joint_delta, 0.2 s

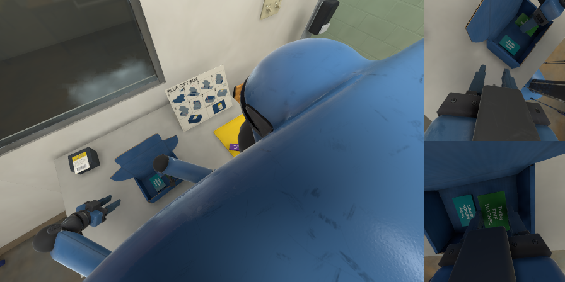R joints -25 -4 98 -8 -82 35, 429 -87 79, 23 -4 -97, -17 -99 0, 54. L joints 14 -1 108 37 -100 -75, 459 174 190, 20 -56 -80, -94 -35 1, 39. Torso joints 795. Base. Head -49 62. Camera 72 -48 922, 31 -35 -88, -75 -66 0

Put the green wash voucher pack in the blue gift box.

R499508426496566511490 B500500500 E501500
